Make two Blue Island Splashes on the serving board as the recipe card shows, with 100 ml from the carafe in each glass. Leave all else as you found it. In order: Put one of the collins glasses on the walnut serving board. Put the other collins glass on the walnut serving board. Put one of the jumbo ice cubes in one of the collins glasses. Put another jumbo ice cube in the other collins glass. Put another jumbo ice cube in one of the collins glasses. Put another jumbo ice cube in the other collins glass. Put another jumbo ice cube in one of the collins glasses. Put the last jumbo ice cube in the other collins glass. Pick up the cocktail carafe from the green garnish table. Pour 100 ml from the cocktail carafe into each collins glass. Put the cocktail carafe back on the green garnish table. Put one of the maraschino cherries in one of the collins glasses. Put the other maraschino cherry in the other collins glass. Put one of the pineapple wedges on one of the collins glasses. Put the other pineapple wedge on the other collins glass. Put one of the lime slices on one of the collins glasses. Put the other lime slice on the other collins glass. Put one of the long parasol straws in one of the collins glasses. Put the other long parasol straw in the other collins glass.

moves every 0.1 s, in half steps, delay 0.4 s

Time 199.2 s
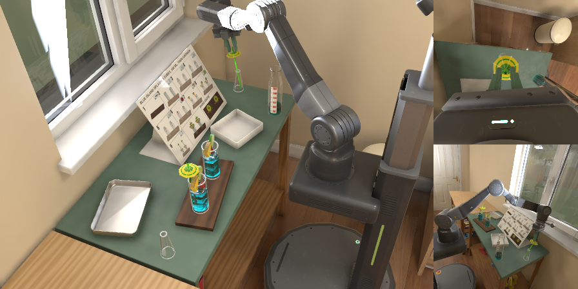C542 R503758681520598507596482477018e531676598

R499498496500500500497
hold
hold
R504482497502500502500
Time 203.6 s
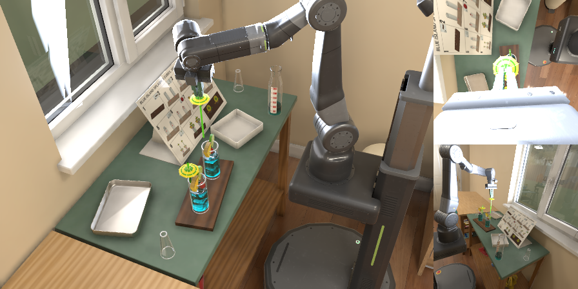C542 R475716544505598521597500476005e561638528

R502500502
hold
hold
hold
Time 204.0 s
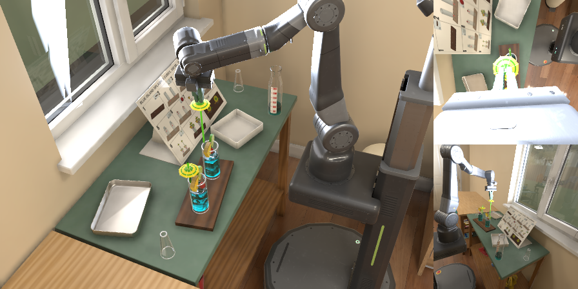C542 R475720544505598520597500476005e560638528

hold
hold
R503500504
hold
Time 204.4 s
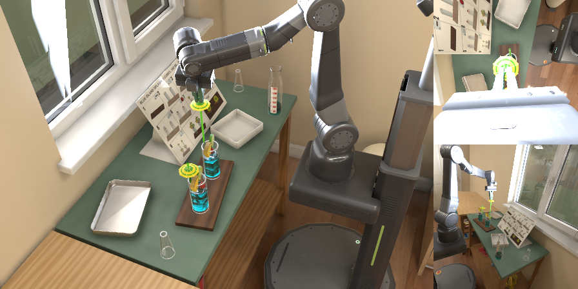C542 R475720544505598520597500476005e560638528

hold
hold
R500510502
R500520502
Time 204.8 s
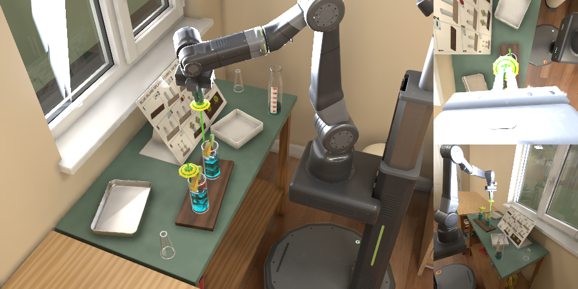C542 R475720544505598520597500476005e560638528

R496526501
R494528501
R496534501
R500536502
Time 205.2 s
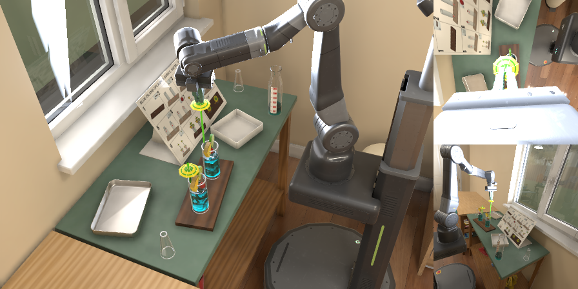C542 R475720544505598520597500476005e560638528

R502532502
R502526502
R500514500
hold
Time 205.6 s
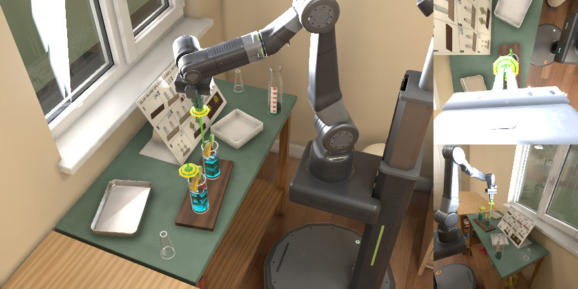C542 R474727544505598520597500476005e557639527

R502500500
hold
hold
R500514502
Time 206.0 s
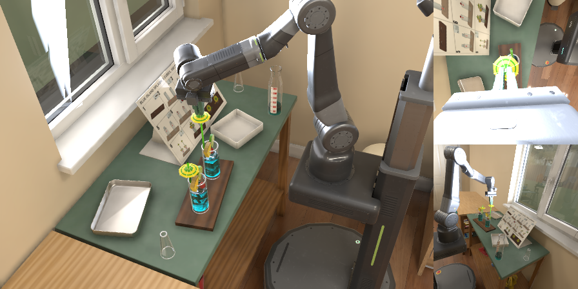C542 R474733544505598520597500476005e555639527

R500528502
R500534500
R500530500
R502518502
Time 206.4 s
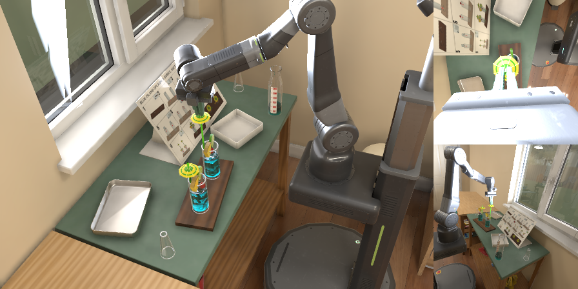C542 R474734544505598520597500476005e555639527

R502506502
hold
hold
hold
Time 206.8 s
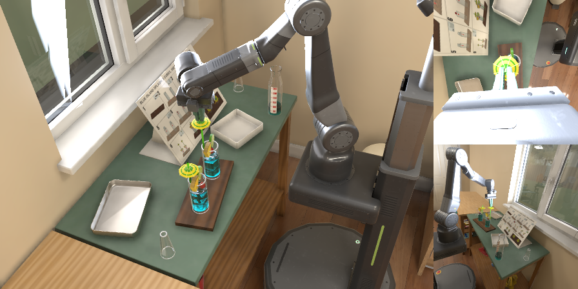C542 R473740544505598520597500476005e552640527

R500500500
R500512500
R502528500
R502534502
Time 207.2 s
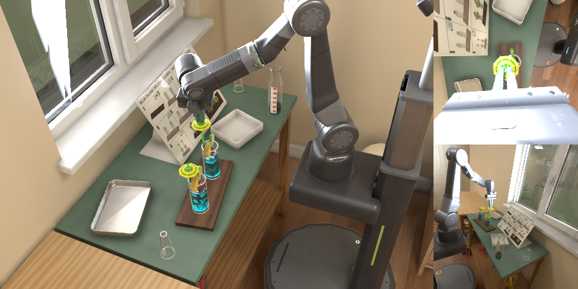C542 R474741544505598520597500476005e551640527

R500532502
R500520500
hold
hold
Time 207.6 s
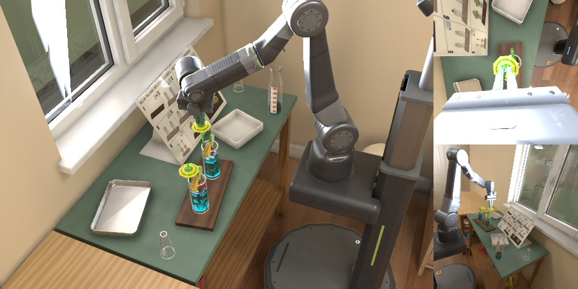C542 R474744544505598520597500476005e550641527

R502498502
R502500502
R502510500
R504520499
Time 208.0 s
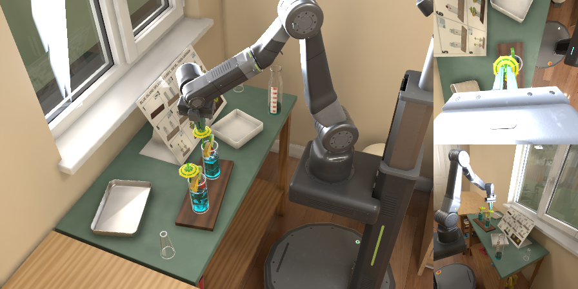C542 R473749544505598520597500476005e547641526

R504524499
R504522499
R504512499
R502504500500500500519
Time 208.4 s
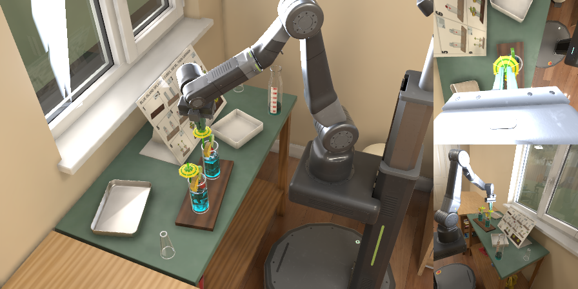C542 R474750544505598520597500476005e547642526

hold
hold
R502500500
hold
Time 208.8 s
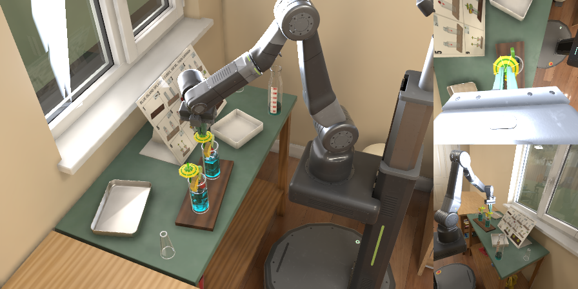C542 R474754544505598520597500476005e545642526

hold
hold
hold
hold
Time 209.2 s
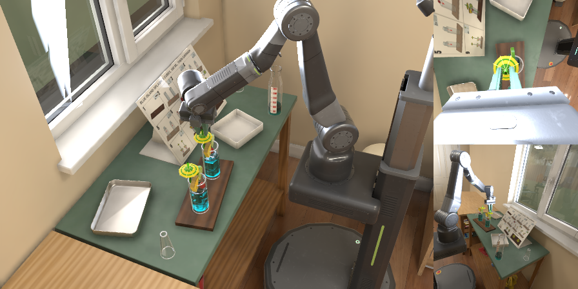C542 R474755544505598521597500476024e545642526

hold
hold
hold
R502496502
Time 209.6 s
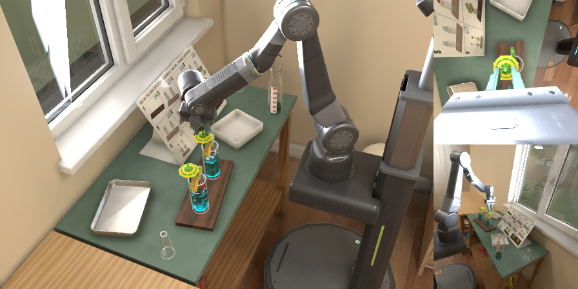C542 R474755544505598521597500476024e545642526

R502482502
R502466500
R508456499
R516452498500498500528
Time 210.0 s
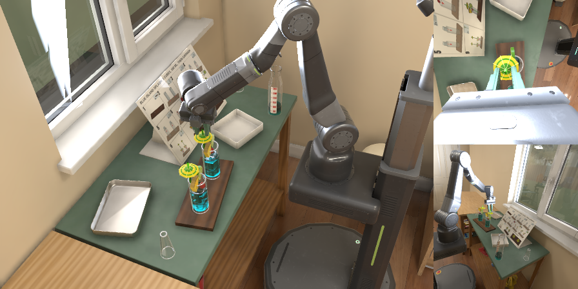C542 R474755544505598521597500476024e545642526

R537452492
R559456487500500498540
R576462482500502498540
R578470482500500500540
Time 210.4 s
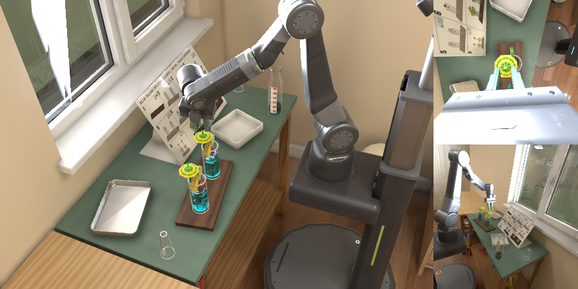C542 R475749544505598520597500476024e549641526

R565480486500500500540
R541488492500500500540
R519494495500500498538
R508498499
